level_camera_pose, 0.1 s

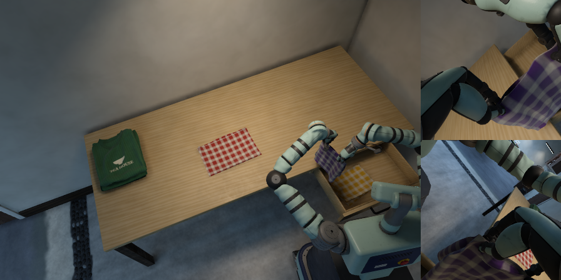R 514 1347 640, -2 100 -1, -91 -2 -41, 0, tips 13 29 104, 18 41 105, 5 42 105. L 468 1347 747, 1 100 0, -88 1 -47, 0, tips 14 -23 104, 17 -36 103, 4 -36 104. Base. Camera 2394, -8 86 50, 100 9 0
R628837410498600499409498459000t500500500i500500500m500500500 L617837437501600500412501453000t500500500i500500500m500500500 B500500500

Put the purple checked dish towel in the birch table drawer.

R629837410498600499409498459000t504531484i498481489m499490495 L617837437501600501412502453000t502470487i497517490m501508495 B501459491
